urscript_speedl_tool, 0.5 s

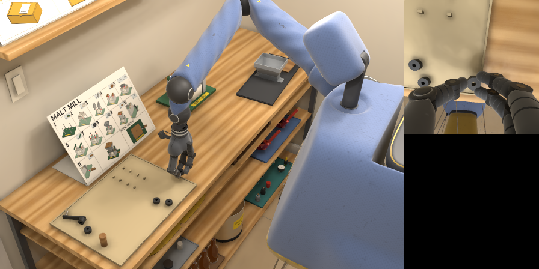R -71 1227 1315, -1 100 0, 51 1 86, 12, tips 0 -18 176, 15 18 178, -15 16 177. Base. Camera 1297, 0 63 78, 100 -1 0

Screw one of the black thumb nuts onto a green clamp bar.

speedl(in_tool([0.139, 0.243, -0.087, -0.01, 0.00, -0.14]), a=5)
rq_move(255)
set_thumb([0.000, 0.006, -0.002])
set_index([0.000, -0.009, -0.003])
set_middle([0.000, -0.005, 0.000])
set_base([0.000, 0.000, 0.000])
